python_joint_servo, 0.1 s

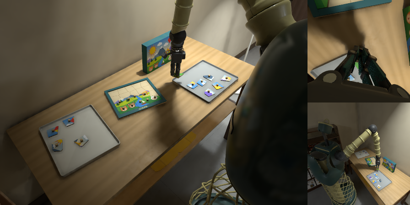R joints 137 32 -30 119 -1 -9 -59, 468 -589 90, 0 -1 -100, 30 -95 1, 11. Torso joints 703. Base. Camera 307 461 859, 19 -69 -69, -96 -27 0
arm.servo_j([2.396, 0.551, -0.524, 2.085, -0.019, -0.159, -1.025])
arm.gripper.move(0.011)
torso.move(0.703)
base.move(0.000, 0.000, 0.000)

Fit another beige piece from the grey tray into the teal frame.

arm.servo_j([2.333, 0.458, -0.445, 2.078, 0.212, -0.163, -0.829])
arm.gripper.move(0.000)
base.move(0.000, 0.000, -0.001)
